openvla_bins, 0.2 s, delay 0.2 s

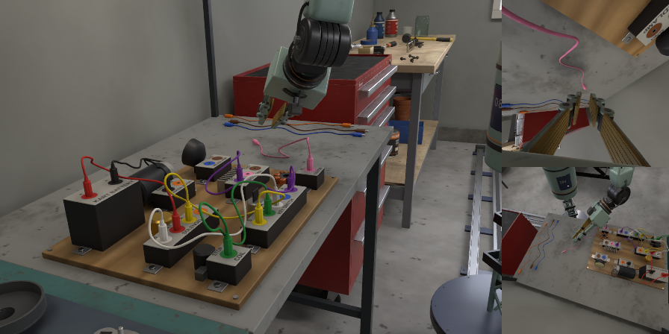R 49 -125 1180, -24 31 92, -94 -29 -15, 22. Base. Camera 397, -5 -94 -34

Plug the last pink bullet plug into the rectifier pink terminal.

124 133 147 139 117 97 33 128 128 128
